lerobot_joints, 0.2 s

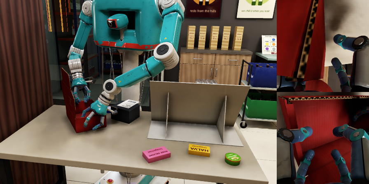R joints 5 26 -44 106 29 -58 31, 336 -96 89, 29 47 -84, 90 16 40, 50, tips 0 -32 123, 31 0 123, 0 31 123, -32 0 124. L joints 43 25 -84 74 26 -33 8, 456 64 38, 42 -37 -83, -11 88 -45, 52, tips 0 33 123, 33 0 123, 0 -32 123, -32 0 123. Torso joints 637. Base. Camera 1193 794 535, -81 -50 -31, -53 85 1
{"right_j1.pos": 5.5, "right_j2.pos": 26.3, "right_j3.pos": -43.7, "right_j4.pos": 106.0, "right_j5.pos": 29.5, "right_j6.pos": -58.4, "right_j7.pos": 30.5, "right_grip.pos": 40, "right_thumb_x.pos": 0.0, "right_thumb_y.pos": -32.1, "right_thumb_z.pos": 123.5, "right_index_x.pos": 31.2, "right_index_y.pos": 0.0, "right_index_z.pos": 123.4, "right_middle_x.pos": 0.0, "right_middle_y.pos": 31.3, "right_middle_z.pos": 123.5, "right_ring_x.pos": -31.9, "right_ring_y.pos": 0.0, "right_ring_z.pos": 123.6, "left_j1.pos": 43.5, "left_j2.pos": 24.5, "left_j3.pos": -84.0, "left_j4.pos": 74.1, "left_j5.pos": 26.3, "left_j6.pos": -33.0, "left_j7.pos": 7.7, "left_grip.pos": 41, "left_thumb_x.pos": 0.0, "left_thumb_y.pos": 32.8, "left_thumb_z.pos": 123.3, "left_index_x.pos": 32.8, "left_index_y.pos": 0.0, "left_index_z.pos": 123.1, "left_middle_x.pos": 0.0, "left_middle_y.pos": -32.2, "left_middle_z.pos": 123.3, "left_ring_x.pos": -32.1, "left_ring_y.pos": 0.0, "left_ring_z.pos": 123.3, "t1.pos": 637.0, "forward.pos": 0.0, "left.pos": 0.0, "turn_left.pos": 0.0}

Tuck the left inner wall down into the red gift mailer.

{"right_j1.pos": 5.4, "right_j2.pos": 26.6, "right_j3.pos": -43.7, "right_j4.pos": 104.1, "right_j5.pos": 31.5, "right_j6.pos": -56.6, "right_j7.pos": 29.3, "right_grip.pos": 40, "right_thumb_x.pos": 0.0, "right_thumb_y.pos": -32.3, "right_thumb_z.pos": 123.8, "right_index_x.pos": 31.7, "right_index_y.pos": 0.0, "right_index_z.pos": 123.8, "right_middle_x.pos": 0.0, "right_middle_y.pos": 31.6, "right_middle_z.pos": 123.5, "right_ring_x.pos": -47.4, "right_ring_y.pos": 0.0, "right_ring_z.pos": 124.6, "left_j1.pos": 50.2, "left_j2.pos": 25.7, "left_j3.pos": -86.2, "left_j4.pos": 78.2, "left_j5.pos": 39.1, "left_j6.pos": -40.8, "left_j7.pos": 4.7, "left_grip.pos": 39, "left_thumb_x.pos": 0.0, "left_thumb_y.pos": 31.8, "left_thumb_z.pos": 123.3, "left_index_x.pos": 32.6, "left_index_y.pos": 0.0, "left_index_z.pos": 123.5, "left_middle_x.pos": 0.0, "left_middle_y.pos": -31.8, "left_middle_z.pos": 123.2, "left_ring_x.pos": -32.5, "left_ring_y.pos": 0.0, "left_ring_z.pos": 123.4, "t1.pos": 636.7, "forward.pos": 0.1, "left.pos": 0.0, "turn_left.pos": 0.0}
